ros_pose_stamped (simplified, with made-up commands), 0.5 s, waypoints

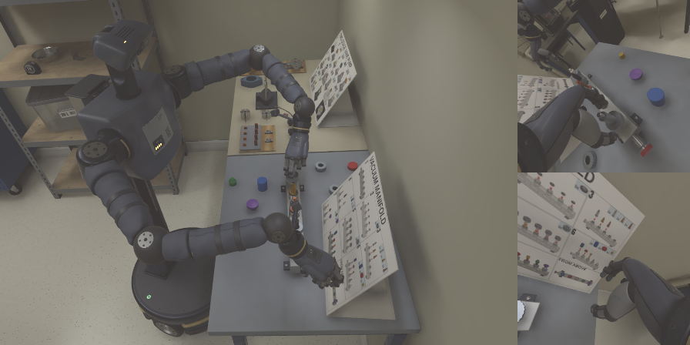R 739 -262 153, 0 0 -100, 100 3 0, 58, tips 15 11 124, 24 83 125, 6 84 125, -10 40 66, -21 39 60. L 537 152 121, 0 0 -100, -3 100 0, 57, tips 15 -11 125, 24 -83 126, 6 -83 125, -10 -40 66, -22 -40 59. Base. Camera 833 -791 1062, -30 65 -69, 93 35 -7
right_pose: {position: {x: 0.7389, y: -0.2622, z: 0.1528}, orientation: {x: 0.696, y: 0.718, z: 0.002, w: 0.001}}
right_gripper: {position: 0.0577}
right_thumb: {thumb_x: 0.0150, thumb_y: 0.0108, thumb_z: 0.1239}
right_index: {index_x: 0.0239, index_y: 0.0834, index_z: 0.1253}
right_middle: {middle_x: 0.0059, middle_y: 0.0836, middle_z: 0.1251}
right_ring: {ring_x: -0.0101, ring_y: 0.0404, ring_z: 0.0660}
right_little: {little_x: -0.0214, little_y: 0.0386, little_z: 0.0598}
left_pose: {position: {x: 0.5367, y: 0.1521, z: 0.1212}, orientation: {x: -0.015, y: 1.000, z: -0.001, w: 0.002}}
left_gripper: {position: 0.0571}
left_thumb: {thumb_x: 0.0148, thumb_y: -0.0107, thumb_z: 0.1245}
left_index: {index_x: 0.0236, index_y: -0.0830, index_z: 0.1258}
left_middle: {middle_x: 0.0062, middle_y: -0.0826, middle_z: 0.1255}
left_ring: {ring_x: -0.0097, ring_y: -0.0403, ring_z: 0.0660}
left_little: {little_x: -0.0219, little_y: -0.0397, little_z: 0.0590}
base: {forward: 0.0000, left: 0.0000, turn_left: 0.000}

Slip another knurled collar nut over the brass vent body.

right_pose: {position: {x: 0.7387, y: -0.2624, z: 0.1533}, orientation: {x: 0.696, y: 0.718, z: 0.002, w: 0.001}}
right_gripper: {position: 0.0579}
right_thumb: {thumb_x: 0.0151, thumb_y: 0.0105, thumb_z: 0.1239}
right_index: {index_x: 0.0239, index_y: 0.0836, index_z: 0.1253}
right_middle: {middle_x: 0.0059, middle_y: 0.0838, middle_z: 0.1251}
right_ring: {ring_x: -0.0102, ring_y: 0.0400, ring_z: 0.0655}
right_little: {little_x: -0.0212, little_y: 0.0386, little_z: 0.0600}
left_pose: {position: {x: 0.5611, y: 0.2035, z: 0.1714}, orientation: {x: -0.129, y: 0.992, z: 0.001, w: 0.002}}
left_gripper: {position: 0.0581}
left_thumb: {thumb_x: 0.0146, thumb_y: -0.0099, thumb_z: 0.1245}
left_index: {index_x: 0.0235, index_y: -0.0835, index_z: 0.1258}
left_middle: {middle_x: 0.0061, middle_y: -0.0831, middle_z: 0.1255}
left_ring: {ring_x: -0.0097, ring_y: -0.0403, ring_z: 0.0661}
left_little: {little_x: -0.0209, little_y: -0.0386, little_z: 0.0598}
base: {forward: -0.0002, left: 0.0000, turn_left: 0.000}
